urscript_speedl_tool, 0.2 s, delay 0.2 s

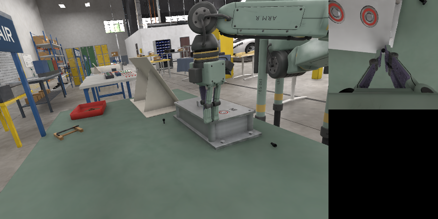R 103 186 483, 0 100 0, 43 0 -90, 8. Base. Camera 1139, -4 30 95, 99 12 0

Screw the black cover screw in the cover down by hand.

speedl(in_tool([-0.003, 0.000, 0.000, 0.00, -0.01, 0.06]), a=5)
rq_move(217)
set_base([0.000, 0.000, 0.00])
